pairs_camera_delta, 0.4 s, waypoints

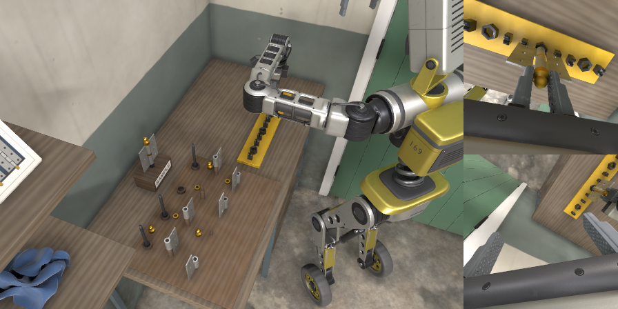R 418 -485 1215, 0 65 76, -92 30 -26, 110. L 165 -254 1446, -1 65 76, 26 -73 63, 21. Base. Camera 1082, 0 -65 -76

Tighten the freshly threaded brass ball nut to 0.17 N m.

R: position x=+0 y=+0 z=+0 | L: position x=+0 y=+0 z=+0 rotation rx=-0.2 ry=+36.0 rz=+42.0 grip=-21 | base forward=+0 left=+0 turn_left=+0.0
